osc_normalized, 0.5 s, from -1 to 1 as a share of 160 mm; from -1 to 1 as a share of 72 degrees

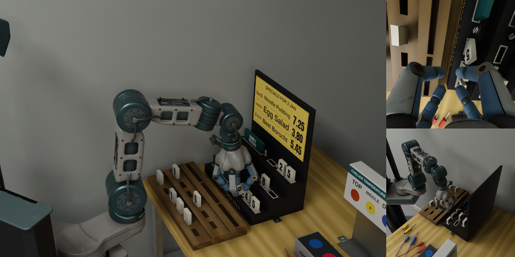R 469 -303 111, 12 -9 -99, 33 -94 12, 36, tips 0 -27 157, 27 0 157, 0 28 157, -27 0 157. Base. Camera -805 -851 1101, 76 42 -49, 49 -87 0

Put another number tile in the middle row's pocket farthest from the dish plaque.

[-0.415, 0.316, -0.006, 0.144, 0.118, -0.725, 0.55, 0.000, 0.000, 0.000, 0.000, 0.000, 0.000, 0.000, 0.000, 0.000, 0.000, 0.000, 0.000, 0.000, 0.000, 0.000]
